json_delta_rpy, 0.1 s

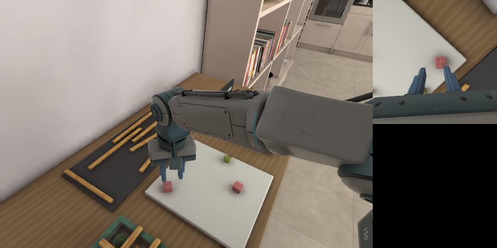R 659 72 66, 0 0 -100, 74 67 0, 35. Base. Camera 458 387 537, 37 -70 -62, -87 -49 4

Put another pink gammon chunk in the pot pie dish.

{"arm": {"position": {"x": 1.2, "y": 1.4, "z": -1.7}}}
